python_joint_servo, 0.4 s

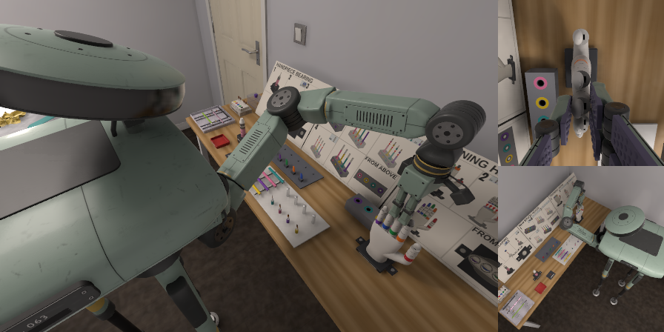R joints -17 116 75 95 63 101 13, 610 -285 224, 0 0 -100, -99 12 0, 16. Torso joints 602. Base. Camera 123 -382 723, 40 63 -67, 81 -58 -7
arm.servo_j([-0.291, 2.017, 1.313, 1.654, 1.095, 1.769, 0.220])
arm.gripper.move(0.016)
torso.move(0.602)
base.move(0.000, 0.000, 0.000)

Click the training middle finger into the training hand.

arm.servo_j([-0.290, 2.019, 1.309, 1.651, 1.093, 1.773, 0.221])
arm.gripper.move(0.030)
